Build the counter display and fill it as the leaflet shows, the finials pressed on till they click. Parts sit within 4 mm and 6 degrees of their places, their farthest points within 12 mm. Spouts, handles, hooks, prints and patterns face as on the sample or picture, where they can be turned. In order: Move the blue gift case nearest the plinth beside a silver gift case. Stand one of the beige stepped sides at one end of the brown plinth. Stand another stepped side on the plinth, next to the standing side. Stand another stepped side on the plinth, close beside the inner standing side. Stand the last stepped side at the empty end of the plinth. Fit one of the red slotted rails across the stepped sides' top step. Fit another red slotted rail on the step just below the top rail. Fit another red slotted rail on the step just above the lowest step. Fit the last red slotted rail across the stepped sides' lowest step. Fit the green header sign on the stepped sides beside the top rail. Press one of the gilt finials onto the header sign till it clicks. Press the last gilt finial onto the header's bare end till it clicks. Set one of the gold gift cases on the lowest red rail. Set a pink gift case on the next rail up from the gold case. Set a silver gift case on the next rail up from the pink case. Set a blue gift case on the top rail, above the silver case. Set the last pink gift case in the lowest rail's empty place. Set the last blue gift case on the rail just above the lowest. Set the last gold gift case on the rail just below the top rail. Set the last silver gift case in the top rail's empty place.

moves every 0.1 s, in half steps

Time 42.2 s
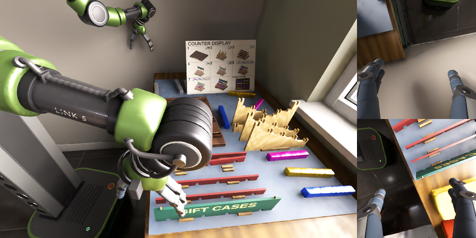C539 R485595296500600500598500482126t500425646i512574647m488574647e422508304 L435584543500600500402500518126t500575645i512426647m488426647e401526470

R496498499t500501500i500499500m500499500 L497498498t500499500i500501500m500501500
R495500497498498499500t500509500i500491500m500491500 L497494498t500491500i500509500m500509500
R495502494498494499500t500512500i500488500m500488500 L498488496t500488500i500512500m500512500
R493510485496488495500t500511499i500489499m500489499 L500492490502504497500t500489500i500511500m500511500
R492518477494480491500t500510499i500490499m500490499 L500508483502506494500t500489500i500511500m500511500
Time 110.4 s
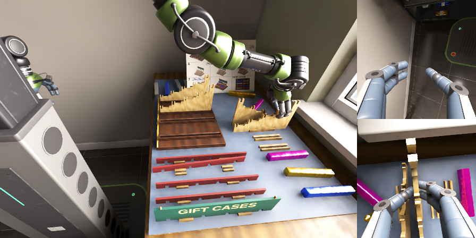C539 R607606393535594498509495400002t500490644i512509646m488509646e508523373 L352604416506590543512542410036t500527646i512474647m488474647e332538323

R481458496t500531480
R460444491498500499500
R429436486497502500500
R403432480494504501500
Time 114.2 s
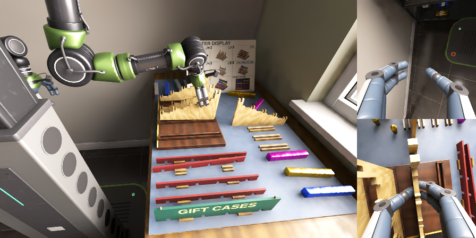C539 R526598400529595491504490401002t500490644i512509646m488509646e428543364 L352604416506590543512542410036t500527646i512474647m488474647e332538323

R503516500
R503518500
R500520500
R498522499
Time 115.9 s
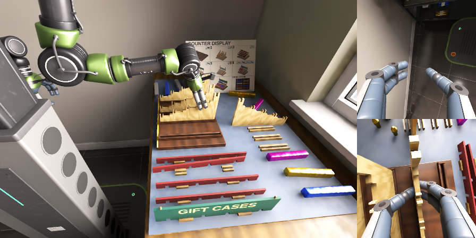C539 R525601400535593492504490401002t500491643i512510646m488510646e424542363 L352604416507590543512542410036t500527646i512474647m488474647e332538323

R500496500t500508496i500492497m500492497
R500496500t500499500i500501500m500501500
Rt500498500i500502500m500502500
Rt500498500i500503500m500503500
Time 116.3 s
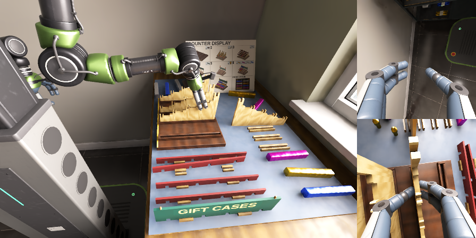C539 R525601400535593492504490401007t500488643i512513647m488513647e424542363 L352604416506590543512542410036t500527646i512474647m488474647e332539323

Rt500497500i500503500m500503500
hold
Rt500498500i500504500m500503500
Rt500497501
Rt500496502m500502500
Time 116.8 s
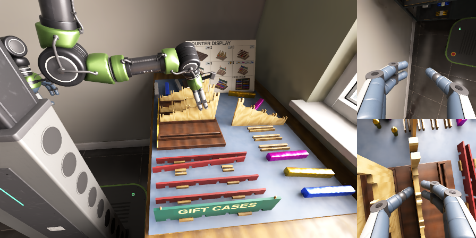C539 R525601400535593492504490401016t500484644i512517647m488517647e424542363 L352604416506590543512542410036t500527646i512474647m488474647e332538323

R498498499
R498490499t500497501m500501500
R498480499
R494466498500500503500
R487456498501500506500
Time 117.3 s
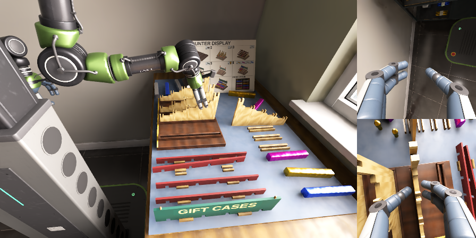C539 R525598400535593492504490401019t500481645i512518647m488518647e424542363 L352604416506590543512542410036t500527646i512474647m488474647e332538323

R468456497499500512500
R449466496498498520500
R429484493498498530500
R417502492498498538500t500499500i500501500m500501500
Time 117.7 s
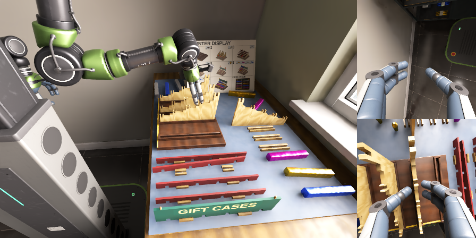C539 R520593399529595492505490401020t500481645i512518647m488518647e422542362 L352604416506590543512542410036t500527646i512474647m488474647e332538323

R415520491495498541500
R424532490495496538500
R440540491497496532500
R456544493497498525500
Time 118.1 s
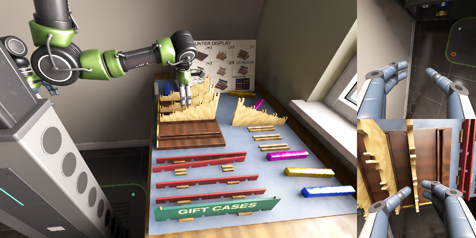C539 R505597398506599489509489401021t500480645i512519647m488519647e421541362 L352604416507590543512542410036t500527646i512474647m488474647e332538323

R473542496
R487536498
R496522499500500503500
hold
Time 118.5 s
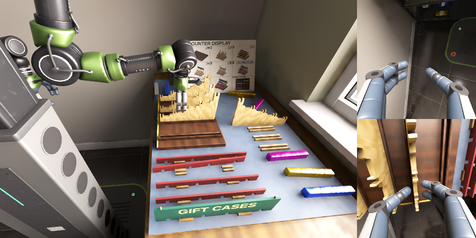C539 R501603397500599488510489401021t500480645i512519647m488519647e421541362 L352604416506590543512542410036t500527646i512474647m488474647e332538323

R500504500
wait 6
R500500500
hold
hold
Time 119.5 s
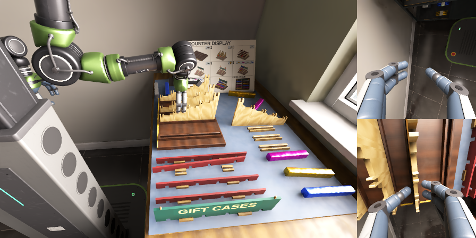C539 R501603398500599489510489401021t500480645i512519647m488519647e421541362 L352604416506590543512542410036t500527646i512474647m488474647e332538323

R500506500
R500516500
R500526500
R500534500
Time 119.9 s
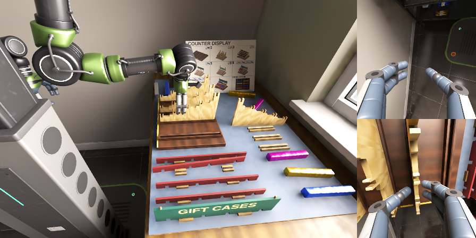C539 R501606398499599489510489401021t500480645i512519647m488519647e421542362 L352604416506590543512542410036t500527646i512474647m488474647e332538323

R500534500
R497528500499502502500
R497518500
hold
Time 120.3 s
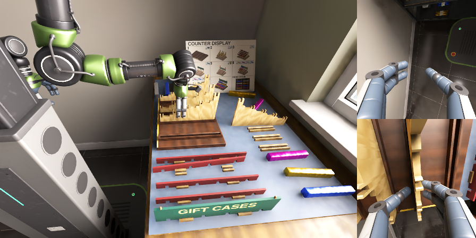C539 R501610398499599488510488401021t500480645i512519647m488519647e422542362 L352604416506590543512542410036t500527646i512474647m488474647e332538323

R500504500500500500500
Rt500504500i500495500m500495500
R501500498i500494500
Rt500504500i500494500m500495500
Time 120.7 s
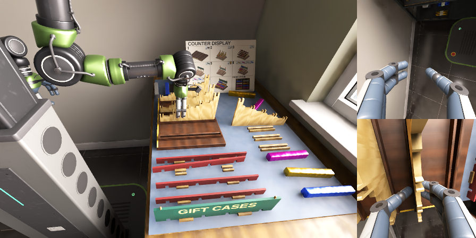C539 R501611398499599488510488401014t500483645i512514647m488515647e422542362 L352604416506590543512542410036t500527646i512474647m488474647e332538323

Rt500504500i500494500m500494500
Rt500504500i500494500m500495500
Rt500504500i500499499m500494499
Rt500505500i500500499m500494499
Rt500506497i500493497m500494497
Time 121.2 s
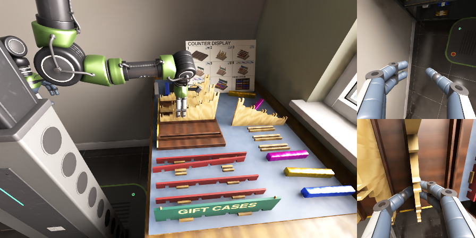C539 R501611398499599488510488401006t500488646i512511647m488510647e422542362 L352604416506590543512542410036t500527646i512474647m488474647e332538323

Rt500519490i500482493m500485493
Rt500529481i500473486m500475486
Rt500531479i500472485m500473485
hold
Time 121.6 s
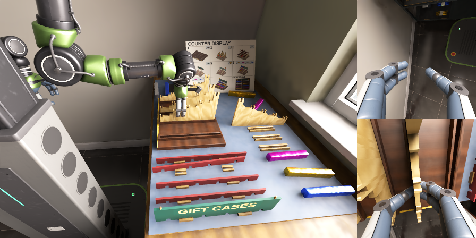C539 R501611398499599488510488401002t500490644i512509646m488509646e422542362 L352604416506590543512542410036t500527646i512474647m488474647e332538323

hold
hold
Rm500473485
R500496500
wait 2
R500498500
R500502500
R500508500503500500500
R501512498
R500516497
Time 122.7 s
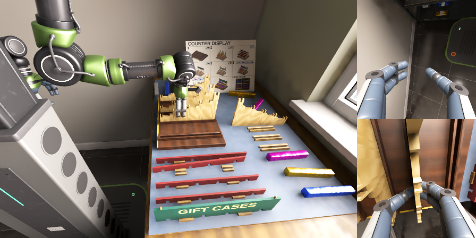C539 R501611398499599489510489401002t500490644i512509646m488509646e422542362 L351604416507590543512542410036t500527646i512474647m488474647e332538323

R498518499
R498516499501500498500
R497516500
Rt500529482
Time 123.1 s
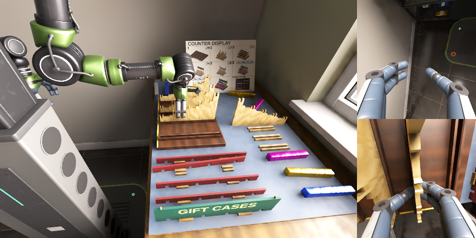C539 R501612398500599490510490401002t500490643i512509646m488509646e422542362 L351604415507590543512542410036t500527646i512474647m488474647e332538323

R498516499500500500500
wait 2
R498514499
R498506499
R497500500t500523487i500478490m500479490
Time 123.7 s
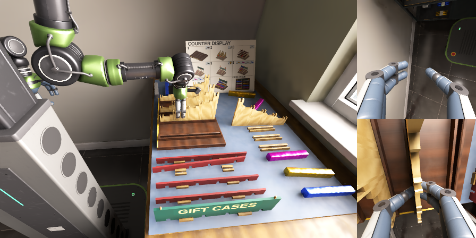C539 R501612398501599490509490401002t500490643i512509646m488509646e421542362 L351604415507590543512542410036t500527646i512474647m488474647e332538323

R499498502t500508496i500492497m500493497
Rt500499500i500501500m500501500
R498500499500500500500t500498500i500502500m500502500
R498500499t500497500i500503500m500502500
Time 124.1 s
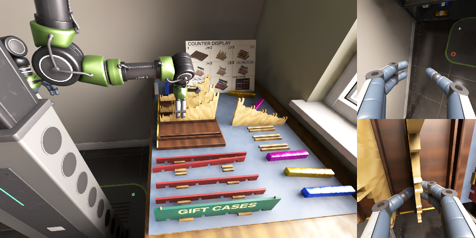C539 R501612398501599489510489401007t500488644i512512647m488512647e421542362 L352604416506590543512542410036t500527646i512474647m488474647e332539323

Rt500497500i500503500m500503500
Rt500493501i500506500m500506500
Rt500495502
hold
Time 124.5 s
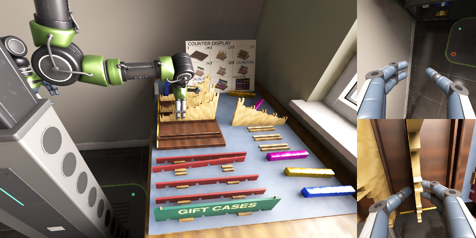C539 R501612398501599489510489401018t500482645i512517647m488517647e421541362 L352604416506590543512542410036t500527646i512474647m488474647e332538323

hold
R500498500
R500488500
R500476500
R501452498
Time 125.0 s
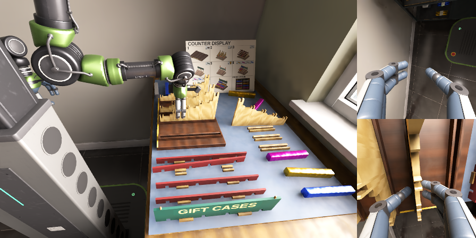C539 R501610398501599489510489401020t500481645i512518647m488518647e421541362 L352604416506590543512542410036t500527646i512474647m488474647e332538323

R507430497
R516404494503502500500
R530386492504504498500
R551382490504504498500
